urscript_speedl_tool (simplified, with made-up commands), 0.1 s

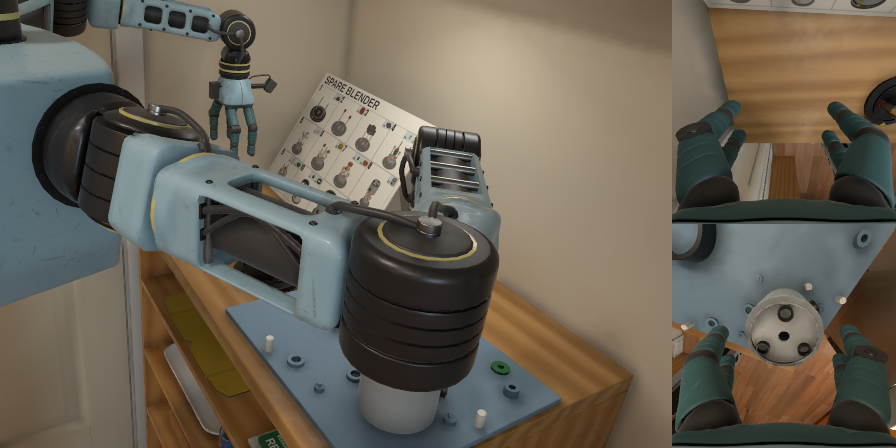R 142 437 628, 0 100 0, 85 0 -53, 112, tips 18 -66 131, 19 66 131, -19 66 131, -19 -66 131. L -170 416 1191, 0 100 -1, 52 0 -85, 91, tips 18 53 131, 19 -54 131, -19 -53 131, -19 53 131. Base. Camera 577, 5 44 90, 99 -10 0

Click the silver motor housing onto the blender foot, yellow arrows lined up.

right: speedl(in_tool([0.000, 0.006, 0.087, 0.00, 0.00, 0.00]), a=5)
right: rq_move(0)
right: set_thumb([0.000, 0.000, 0.000])
right: set_index([0.000, 0.000, 0.000])
right: set_middle([0.000, 0.000, 0.000])
right: set_ring([0.000, 0.000, 0.000])
left: speedl(in_tool([0.000, 0.000, 0.000, 0.00, 0.00, 0.00]), a=5)
left: rq_move(47)
left: set_thumb([0.000, 0.000, 0.000])
left: set_index([0.000, 0.000, 0.000])
left: set_middle([0.000, 0.000, 0.000])
left: set_ring([0.000, 0.000, 0.000])
set_base([0.000, 0.000, 0.00])
